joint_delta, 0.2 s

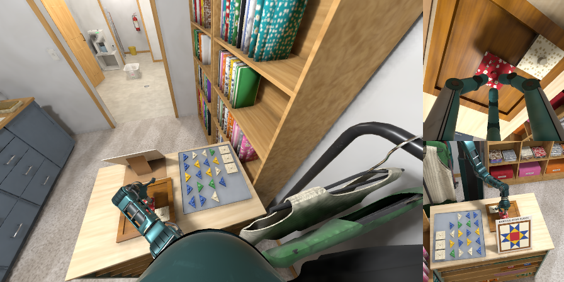R joints -52 24 73 -26 -66 -137, 417 361 914, 0 0 -100, -97 -23 0, 22, tips 0 -19 152, 17 10 152, -17 10 152. Torso joints 811. Base. Camera 110 -2 1707, 69 -1 -72, -2 -100 0

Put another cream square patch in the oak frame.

R501501500501498498501t500500500i500500500m499500500 B500500500
